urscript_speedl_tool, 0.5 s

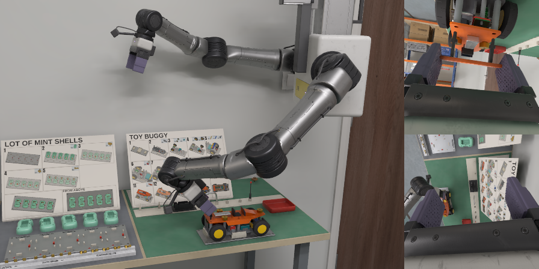R -236 163 1558, -29 95 -12, -37 0 93, 94. L 26 594 1349, 66 73 18, -27 0 96, 83. Base. Camera 1496, 1 25 97, 100 -2 0

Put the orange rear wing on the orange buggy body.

speedl(in_tool([0.000, 0.000, 0.000, 0.00, 0.00, 0.00]), a=5) # right
rq_move(0) # right
speedl(in_tool([0.017, 0.000, 0.018, 0.00, 0.00, 0.00]), a=5) # left
rq_move(58) # left
set_base([0.000, 0.000, 0.000])
